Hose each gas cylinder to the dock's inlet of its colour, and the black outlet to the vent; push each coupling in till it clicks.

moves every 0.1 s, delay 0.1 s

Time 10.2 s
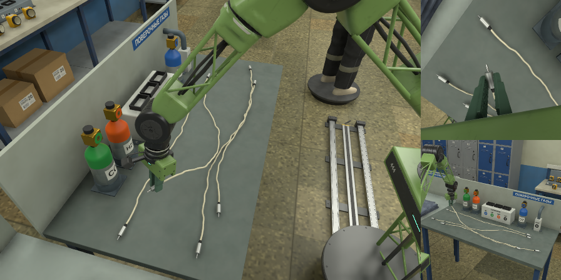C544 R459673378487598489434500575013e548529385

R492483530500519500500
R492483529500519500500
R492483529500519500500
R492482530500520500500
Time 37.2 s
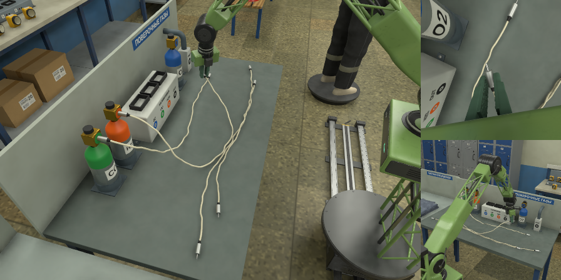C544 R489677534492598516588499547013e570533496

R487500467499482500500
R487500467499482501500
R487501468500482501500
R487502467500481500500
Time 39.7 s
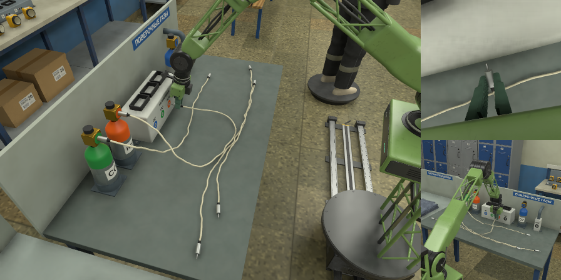C544 R462690496483598505526500597013e553547477

R490500503500500501500
R492501502
R491501503501500502500
R490501503
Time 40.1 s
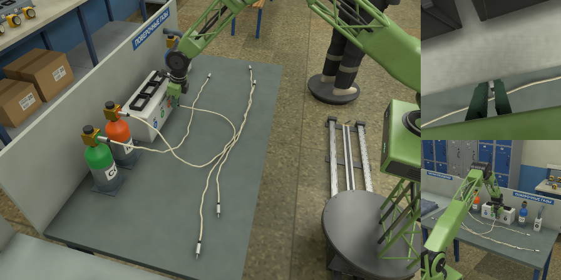C544 R459690497483598505526500597013e552549478

R491501502500500502500
R490501503
R489501503
R487501504501500503500
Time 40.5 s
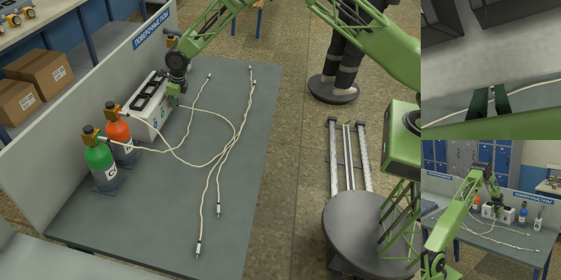C544 R458690497483598504526500597013e552550478

R486501504
hold
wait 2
R491501502
R496500501501500501500
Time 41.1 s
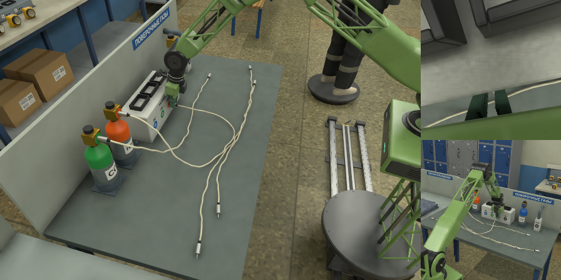C544 R457690498483598505526500597013e551550478

R500500500500500500500
R501500500
R502500500
hold
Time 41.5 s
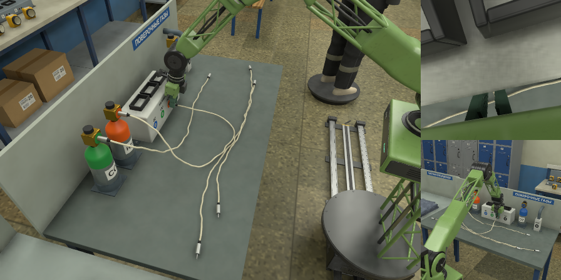C544 R457690498483598505526500597013e552550478

hold
R502500499500500499512
hold
R501500500
hold
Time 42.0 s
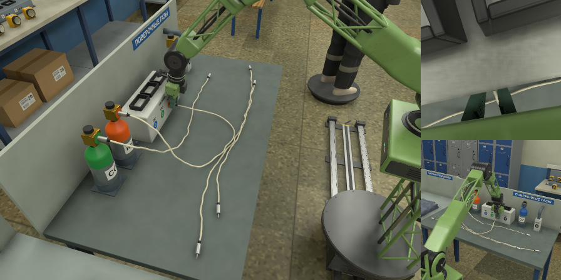C544 R458690497483599505526500597025e552550478

hold
hold
R501491500
R501480499
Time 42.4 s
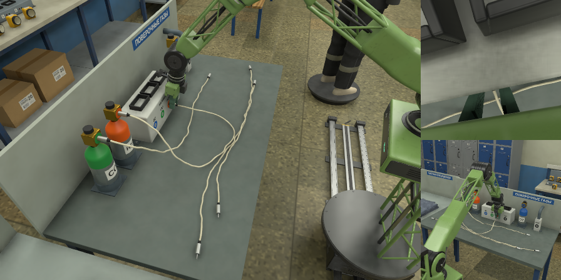C544 R458689498484599505526500597025e552549478

R502465499
R503456500
R506450505500503500500
R509454512500507500500
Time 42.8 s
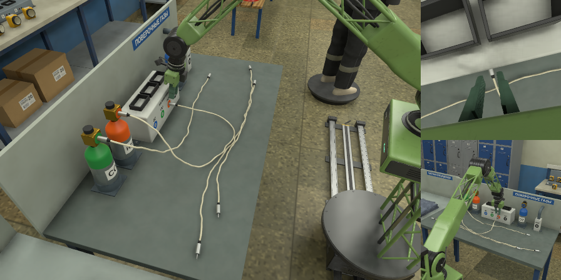C544 R459671498483598505527500596025e560538477

R512472522500513500500
R514490530500518500500
R514501534500519500500
R515503534500519500500
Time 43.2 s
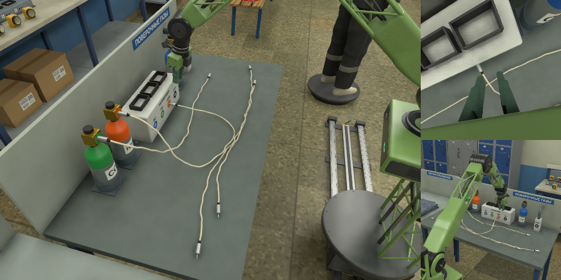C544 R464664508485598508546500589025e564534480

R516504534500519500500
R515508534500519500500
R515511534500520500500
R516512533500520499500
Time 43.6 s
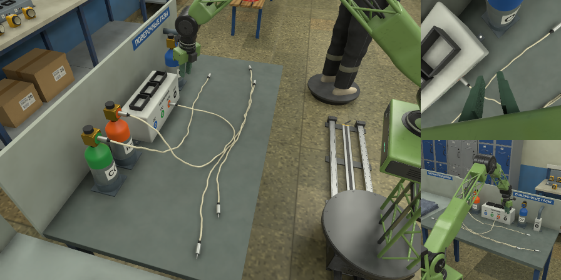C544 R471667523487598512569500572025e566534487

R516513533500519499500
R516514533501519500500
R516515533501519500500
R516514533500519500500
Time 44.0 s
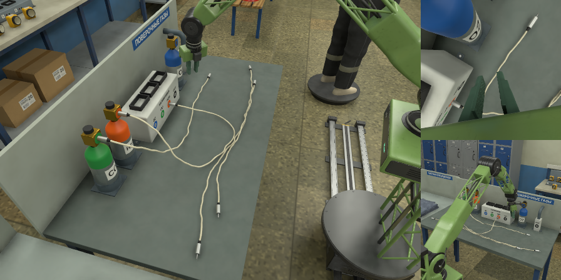C544 R478673537492598515587500549025e567536495

R515513534500519500500
R515513533500519500500
R516514533500519500500
R516515533500520500500
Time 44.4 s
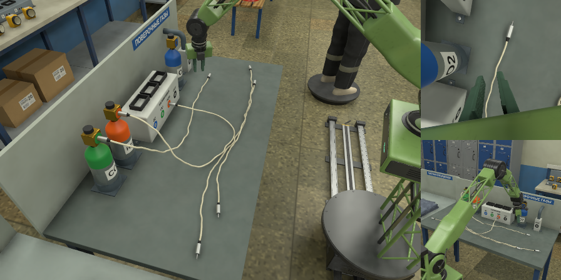C544 R484679552496599517598500522025e567540504

R516514533501520500500
R515513532501519500500
R515513531500518500500
R514512528500516500500
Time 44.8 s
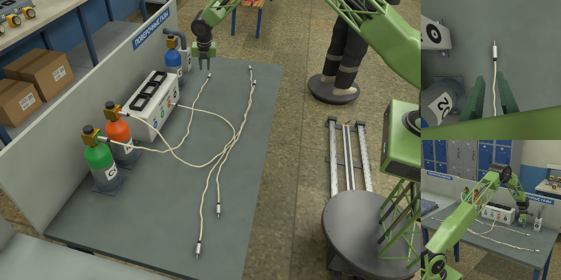C544 R491684566501598517600500493025e567545514

R511509522500512500500
R507505514500508500500
R504504508500505500500
R502502504500503500500
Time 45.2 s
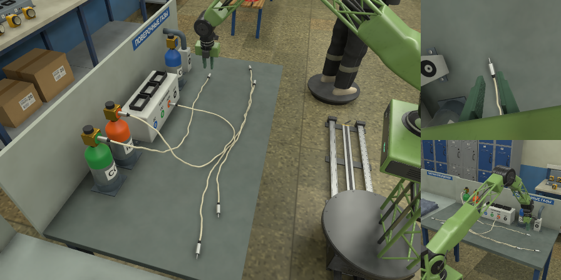C544 R495688575504599517597500476025e568550521

R501501502
hold
R500500500
hold
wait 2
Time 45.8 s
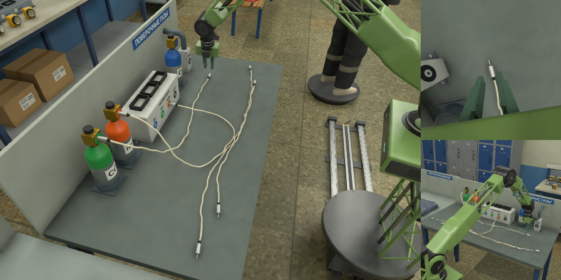C544 R495688575504599517597500475025e568550521

R500507500
R500515500
R500523500500499500500
R500525500
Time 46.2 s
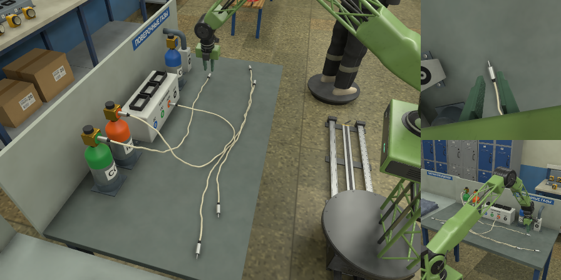C544 R495693575504599516597500475025e567552522

R500522500
R500516500
R500509500
R500506500
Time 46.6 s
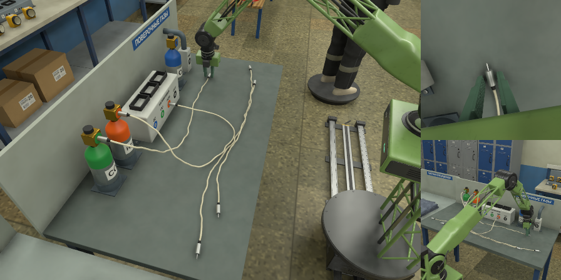C544 R495701575504599517597500476025e564557523

hold
hold
hold
R500501500500500500475
hold
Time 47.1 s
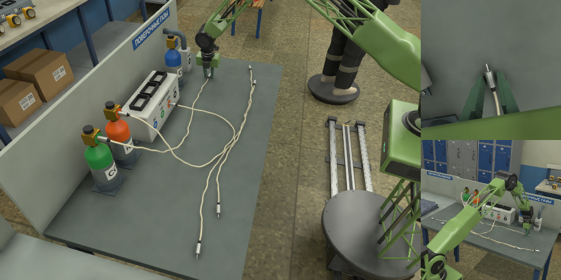C544 R495702575504599517597500476025e564558524

hold
hold
hold
hold
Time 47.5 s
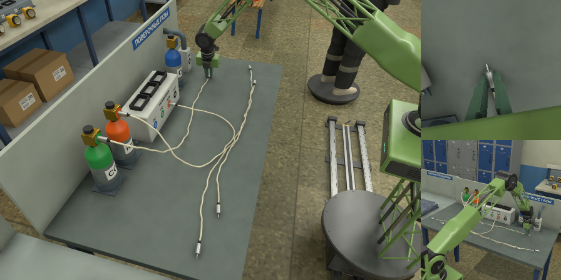C544 R495702575504599517597500476013e564558524

hold
hold
hold
hold
R500491500
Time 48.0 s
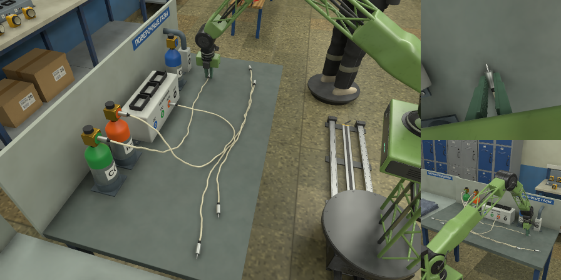C544 R495702575504599517597500476013e564558524

R500481498500499500500
R498469491500496500500
R494464482500492500500
R491466471500487499500
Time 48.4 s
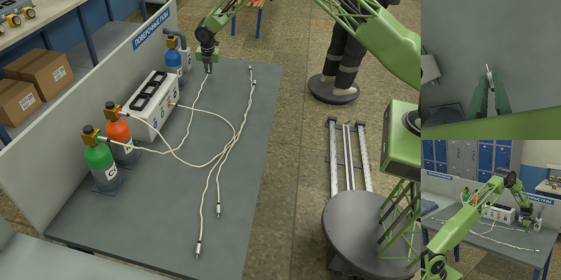C544 R495693573503599517598500480013e566553521

R489473462500483499500
R488479458500481500500
R488479458500481500500
R488482459500482500500
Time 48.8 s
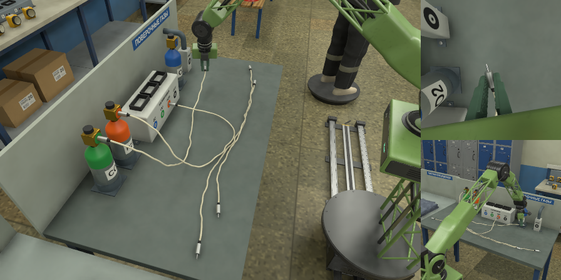C544 R490680554499598518600500509013e568540507

R488486458499482500500
R488491458499481500500
R488494458500481500500
R488498458500482500500
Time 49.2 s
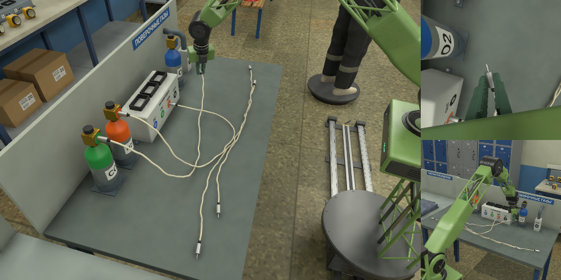C544 R485676538494598517594500533013e568536498

R488499458499482500500
R488499458499481500500
R488500458500481500500
R488500458500481500500
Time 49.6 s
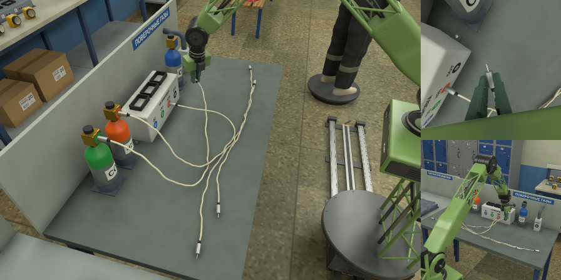C544 R479675518490598514580500561013e566533486

R488501458499482500500
R489502458499482500500
R489504458500481500500
R488505458500481500500
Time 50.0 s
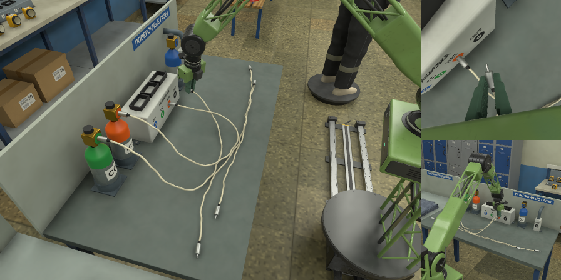C544 R475676499486599511560500580013e564533476

R488506458499482500500
R488507458499482500500
R488509460500482500500
R484517468500485500500
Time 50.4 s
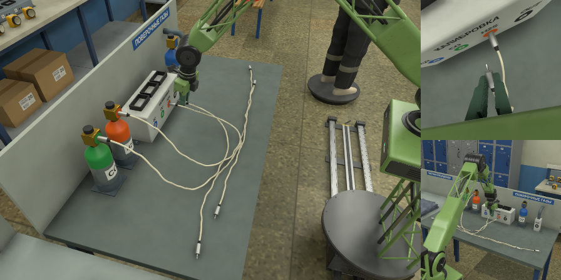C544 R470679483484599507538500592013e561534469

R481525479500489500500
R483525490499494500500
R489517498
R493510502
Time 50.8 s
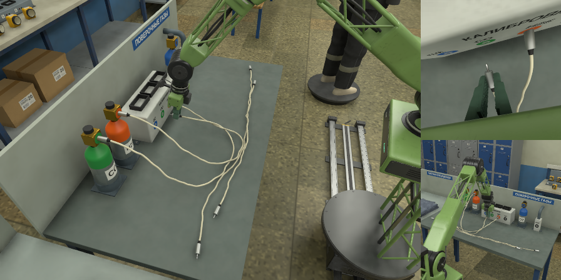C544 R463689476484599504525500597013e554544464

R496507502
hold
hold
hold
hold
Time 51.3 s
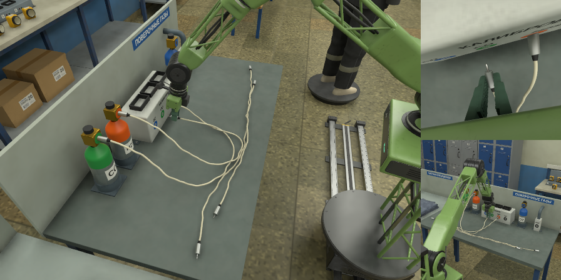C544 R462690476484599504525500597013e552545465

hold
R495500504
R489500508
R487500509
R488499506
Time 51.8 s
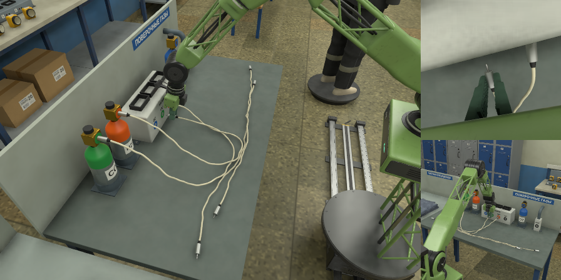C544 R458690479484599504526500597013e551548466

R488499504
R489501503501500501500
R491501502501500502500
R492500502
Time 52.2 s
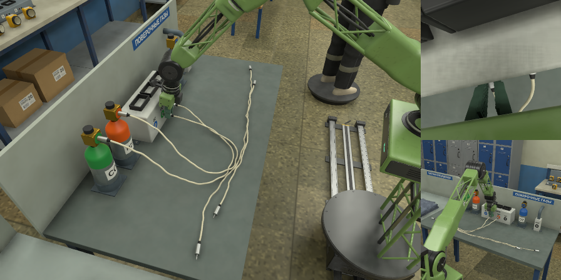C544 R454690480483598505526500597013e549550467

R492500502
R491500502501500502500
R490500502
R489500503
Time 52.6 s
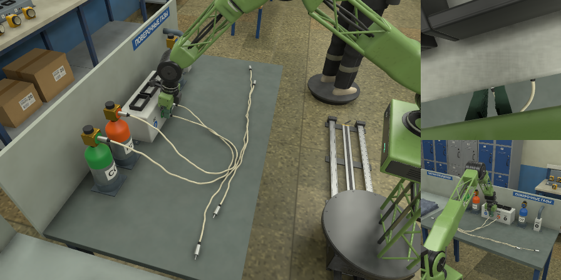C544 R454690480483598505526499597013e549551467

R488500503500500503500
R488500503
R490500502
hold
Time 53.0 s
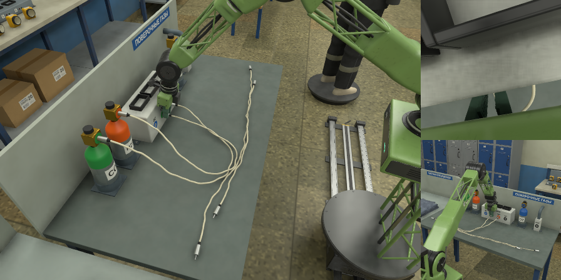C544 R452690480483599505526500597013e549552467

hold
R491500502
R495500501500500501500
R500500500500500500500
R501500500
hold
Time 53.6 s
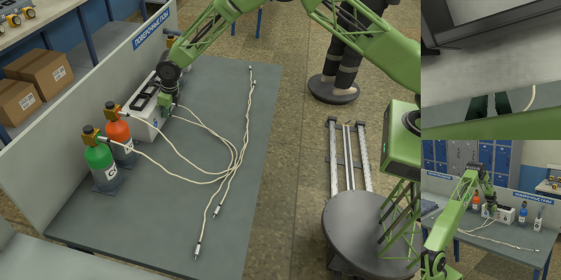C544 R452690480483598505526500597013e549551467

hold
R501500499500500499512
hold
hold
hold
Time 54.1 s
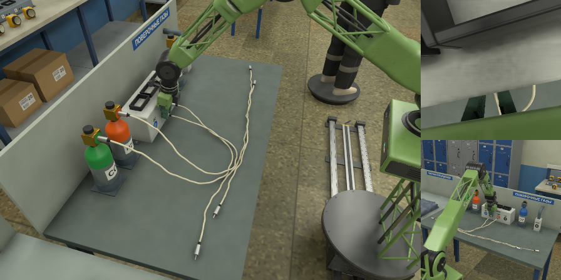C544 R453690480484599505526500597025e549551467

hold
hold
R501491500
R502480500
R503465500
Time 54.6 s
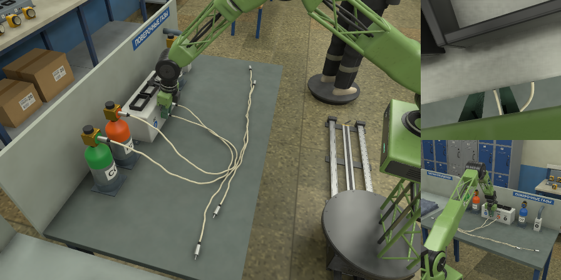C544 R453688480484599505526500597025e549551467

R503457500
R506451502500501500500
R510454508500503500500
R520474523500507500500
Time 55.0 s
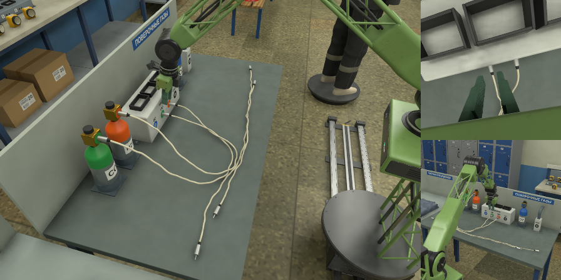C544 R455669481484599505527500596025e557540466

R530495537500512500500
R535507543500514500500
R535508542500514500500
R535510543500514500500
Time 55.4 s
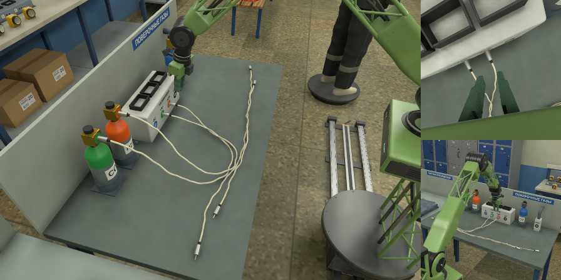C544 R468666496484598508543500590025e565531473

R535510544500514500500
R535509543500514500500
R535509542500514499500
R535510543500514499500
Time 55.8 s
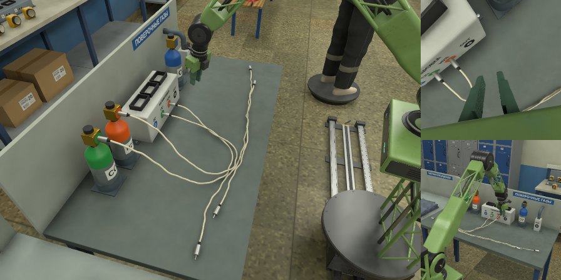C544 R483671515486598510561500579025e570528484

R535509543500514500500
R535509543500514500500
R535509542500514499500
R535509542501514499500
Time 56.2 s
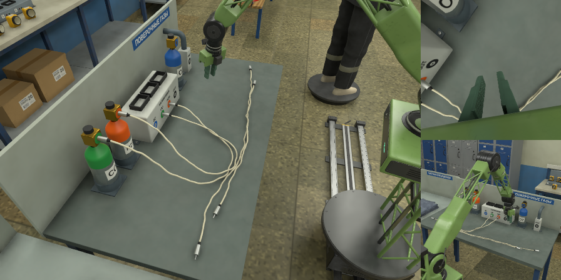C544 R500675536489599513578500563025e577526498

R535509543501514500500
R536509543500515500500
R536509543500514500500
R535509542500514500500
